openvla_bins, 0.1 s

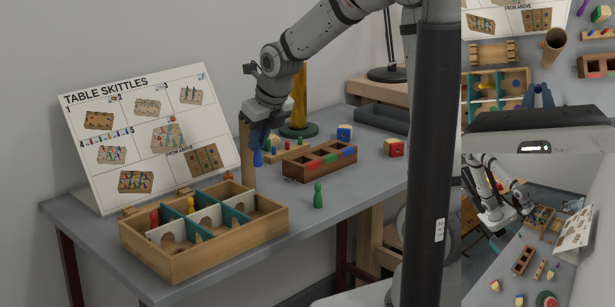R 58 -23 1327, -19 74 65, 78 -28 55, 13. Camera 641, -5 -92 -38

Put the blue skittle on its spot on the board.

113 134 121 128 122 126 0
